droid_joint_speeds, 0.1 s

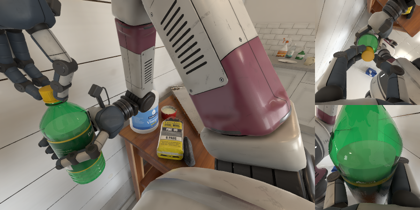R joints 155 -1 -15 133 -101 96 104, 386 -79 247, 0 100 -10, 100 0 0, 32, tips 0 -27 143, 23 23 145, 0 23 145, -23 25 145. L joints 147 -4 83 73 -38 -97 108, 386 -108 374, 0 0 -100, -85 -53 0, 22, tips 0 21 145, 23 -12 146, 0 -19 146, -23 -87 141. Torso joints 202. Camera 133 -71 465, 52 -66 -54, -79 -61 0

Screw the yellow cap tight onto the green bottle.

[0.01, 0.00, 0.00, 0.01, -0.01, 0.00, -0.01, 0.86, 0.000, 0.000, 0.000, 0.000, 0.000, 0.000, 0.000, 0.000, 0.000, 0.000, 0.000, 0.000, -0.17, 0.00, 0.27, 0.02, -0.31, -0.14, -1.66, 0.94, 0.000, -0.011, -0.010, 0.000, 0.011, -0.010, 0.000, 0.010, -0.010, 0.000, 0.000, 0.000, 0.001]
